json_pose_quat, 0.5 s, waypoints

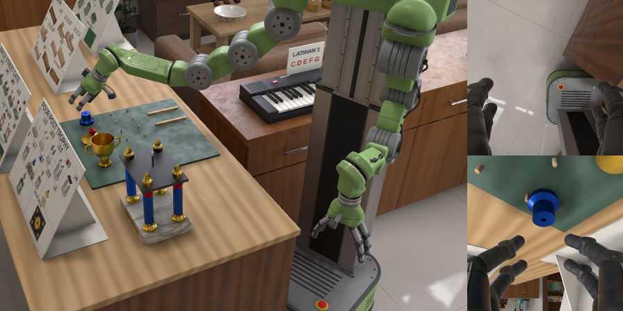R 400 -833 861, 17 -56 -81, 96 29 0, 50, tips 18 -33 147, 18 33 147, -18 33 146, -18 -33 147. L 384 251 825, 0 0 -100, 0 -100 0, 126, tips 18 74 147, 18 -74 147, -18 -74 147, -18 74 147. Base. Camera 1532 731 1956, -65 -49 -58, -63 78 4
{"right": {"position": [0.400, -0.833, 0.861], "rotation": [0.248, 0.566, 0.765, -0.183], "gripper": 0.050, "thumb": [0.018, -0.033, 0.147], "index": [0.018, 0.033, 0.147], "middle": [-0.018, 0.033, 0.146], "ring": [-0.018, -0.033, 0.147]}, "left": {"position": [0.384, 0.251, 0.825], "rotation": [0.001, -1.000, 0.000, 0.000], "gripper": 0.126, "thumb": [0.018, 0.074, 0.147], "index": [0.018, -0.074, 0.147], "middle": [-0.018, -0.074, 0.147], "ring": [-0.018, 0.074, 0.147]}, "base": [0.000, 0.000, 0.000]}

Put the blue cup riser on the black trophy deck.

{"right": {"position": [0.399, -0.833, 0.846], "rotation": [0.247, 0.566, 0.765, -0.182], "gripper": 0.049, "thumb": [0.018, -0.032, 0.147], "index": [0.018, 0.032, 0.146], "middle": [-0.018, 0.033, 0.147]}, "left": {"rotation": [0.000, -1.000, 0.000, 0.001]}}
